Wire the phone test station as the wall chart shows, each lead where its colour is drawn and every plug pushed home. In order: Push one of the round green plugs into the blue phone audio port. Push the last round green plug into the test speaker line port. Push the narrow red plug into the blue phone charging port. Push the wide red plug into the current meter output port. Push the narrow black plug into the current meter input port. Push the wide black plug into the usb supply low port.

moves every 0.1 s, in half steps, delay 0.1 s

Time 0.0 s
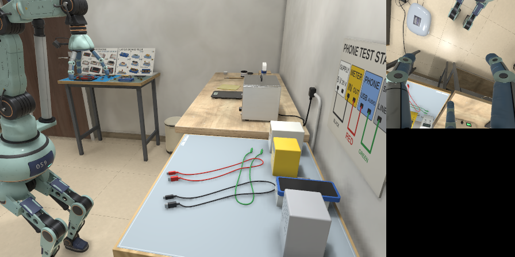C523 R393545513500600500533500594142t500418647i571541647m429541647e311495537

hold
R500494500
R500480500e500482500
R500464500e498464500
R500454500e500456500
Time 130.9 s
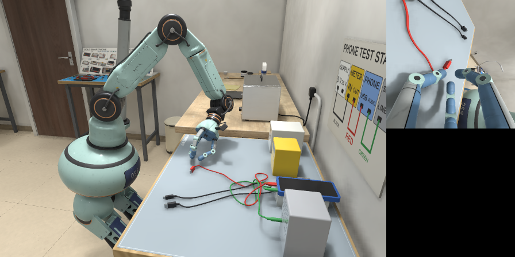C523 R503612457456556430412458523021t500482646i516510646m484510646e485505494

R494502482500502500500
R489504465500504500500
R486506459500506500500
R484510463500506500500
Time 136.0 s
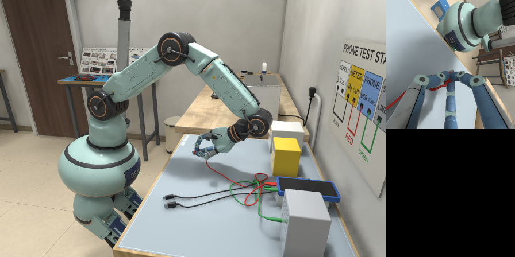C523 R507608457429556542520459589003t500490646i506503645m490506646e490519461

R511494507491566511500
R511496505490568517500t499512494i493495496m511489492
R512496501488570523500t499513493i492495495m513488491
R514496499489570529500t499512493i494496496m511489492
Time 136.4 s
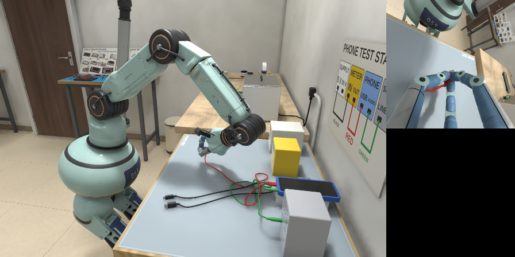C523 R510606459453555569564467570003t500490646i506503645m490506646e485516454

R518496498491570535500t499511494i496497497m509490493
R522496496498568540500t499512493i494496496m511489492
R526498495502570544500t499513493i493495495m512488491
R527500493509572547500t499514492i492494495m513488490
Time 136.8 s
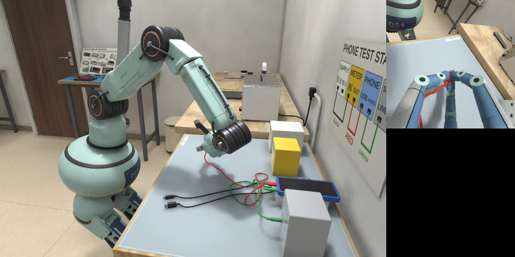C523 R515605460479551584596493528004t500490646i507503645m490506646e480515449

R529500493515570547500t499514492
R531500493521572546500t499513492i492495495
R533500491524570544500t499513493
R535502485530570539500
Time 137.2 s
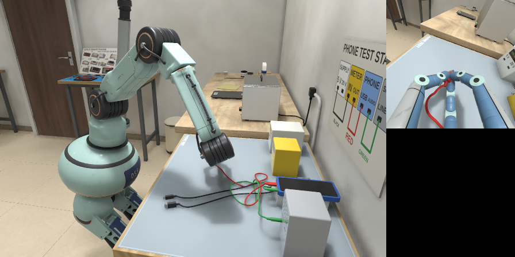C523 R522605458511540591593528476003t500490646i506503645m490506645e477515445

R538504480534572535500
R540504476537572529500t500512494i488493492m514491491
R542502474538570522500
R541504472538570516500
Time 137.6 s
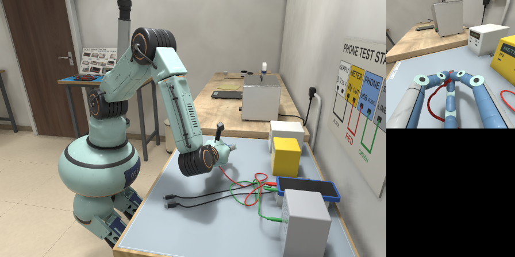C523 R532605454550526583559561446003t500490646i506503645m490506645e475516441

R542504474535572513500
R540506476531570507500
R536506478526568501500
R534508481520564498500
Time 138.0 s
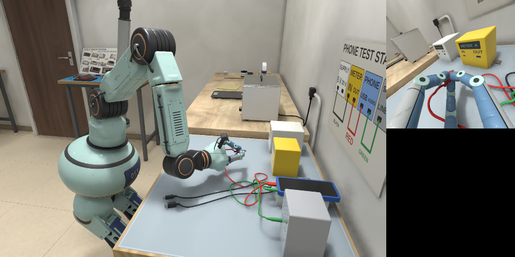C523 R542605447584514553522580444003t500490646i506503644m491506645e475516441

R535508485512554497500
R535510489506544497500
R536512495502530500500
R534512501500516500500
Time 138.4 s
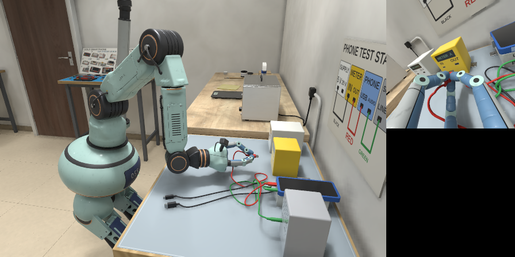C523 R550607442598509516500586449003t500490646i506503644m491506645e481517447

R533512505498508500500
R523510508t500510495i490495494m512492493
R515506507t500508496i492496496m510493495
R508504503
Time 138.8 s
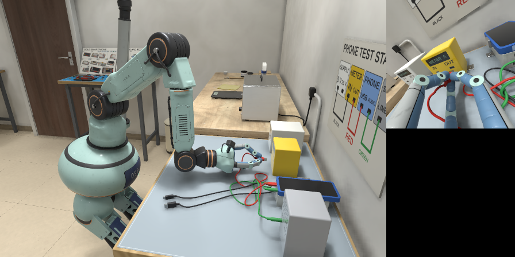C523 R557610442599509508496586449003t500490646i506503644m491506645e485519450

Ri492496495m510493494
Rt500509496
hold
R500498500500500498500
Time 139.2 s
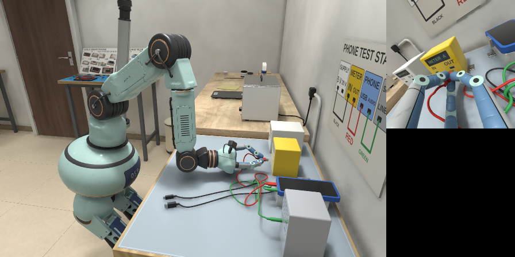C523 R558610442599509508496586449003t500489646i506503645m490507646e486520451

R504500500
R508502497500498496500
R510500497
R510500495500498496500
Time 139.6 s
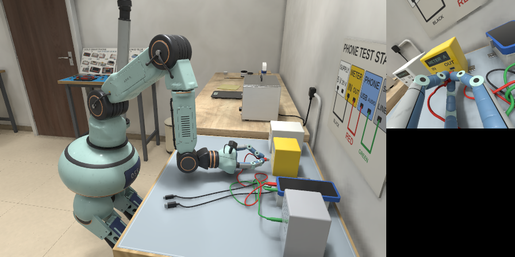C523 R559610442599507508498586449003t500490647i506503645m491507646e486521450

R508502497
R504504500
R504502502
hold
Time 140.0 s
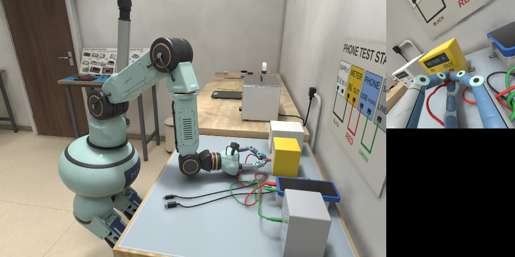C523 R560611441599506509500586449003t500490647i506503645m491507646e487522450

R502500502
R504502502
hold
R502502500
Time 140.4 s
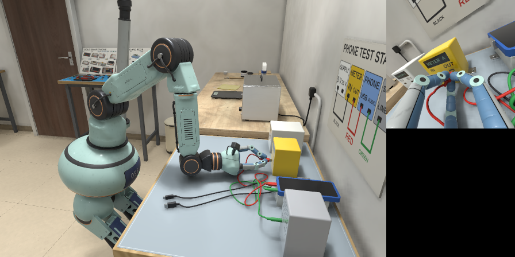C523 R561611442599506509500586449003t500490647i506503645m491507646e487523450

R502502500
R504502502
hold
R502502502
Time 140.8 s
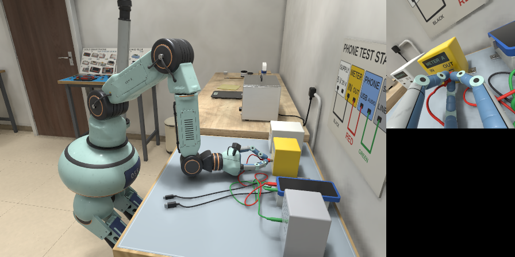C523 R562611442599506509500586449003t500490647i506503645m491507646e488523450

R502502502
R504502502
R504502502
R504502502t500510495i491495494m511492493
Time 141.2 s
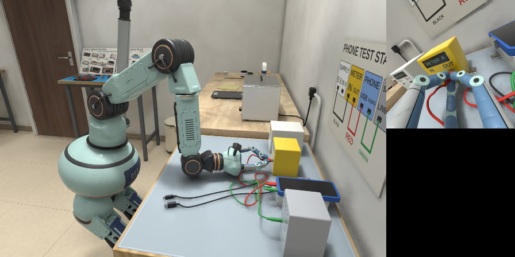C523 R562611442599506509500586449003t500490647i506503645m491507646e488523450

R500500500t500512494i488494493m514491492
hold
hold
hold
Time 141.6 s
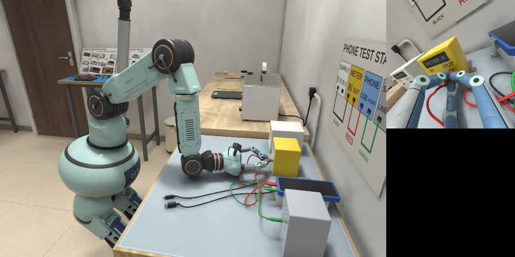C523 R562611442599506509500586449003t500490646i506503645m491507646e488523450

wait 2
R504500500t500510495i491495494m511492493
R506500499
R508500499i490494493m512491492
R508500499t500512494i488493493m514490491
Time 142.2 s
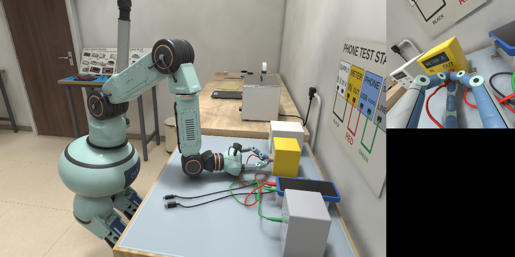C523 R562612442599506509500586449003t500490646i506503645m491507646e488523450

R510500499t500513493i486492491m516489490
Rt500514492m516489489
R510500499
hold
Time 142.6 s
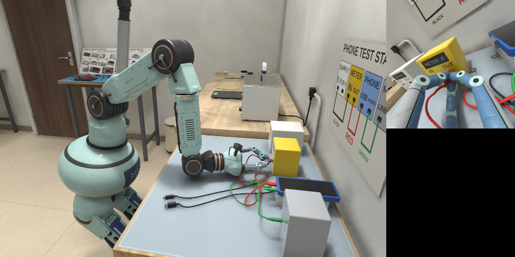C523 R563612442599506509500586449002t500490646i505503644m491507646e488523450

hold
Rt500515492i484491489m518488488
R512500501t500516491i483490488m519487487
Rm520487486
R514500501
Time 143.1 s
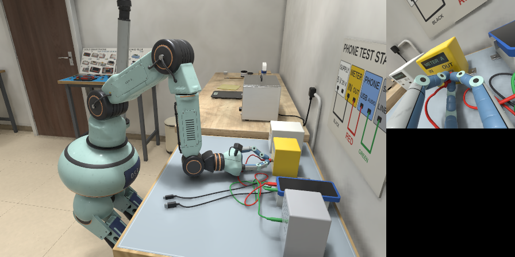C523 R563611442599506509500586449002t500491646i505503644m491507646e488524450

R516500500
R518500500t500516491i483490488
R518502500
R518500500
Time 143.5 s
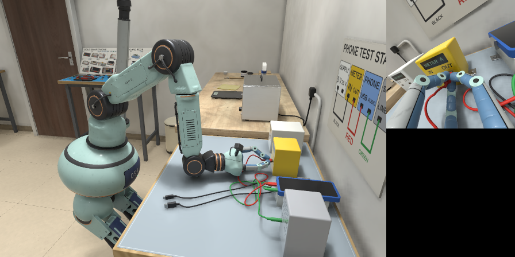C523 R563611441599506509500586449002t500491646i505503644m491507646e488524450

R520500500
hold
R520502502
R522502502
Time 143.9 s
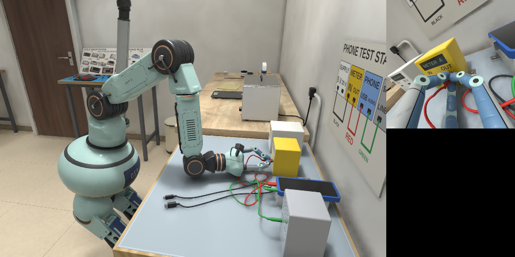C523 R564611441599506509500586449001t500491646i504503643m492507646e488524450

R522500502
hold
R517502504
hold
hold
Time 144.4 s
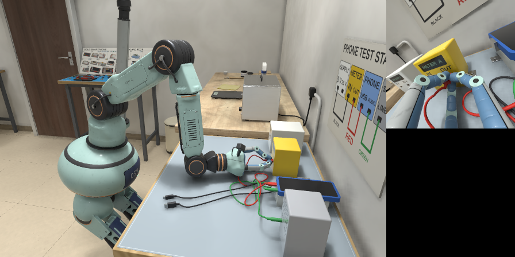C523 R565611441599505509500586449001t500491646i504503643m492508646e489524450

R510502503t500522486i478486481m525482479
R506500503t500517490i482489486m521486485
R504500504t500506497i493496496m508495496
Rt500499500i501500500m499500500
Rt500497500i503502500m497501500
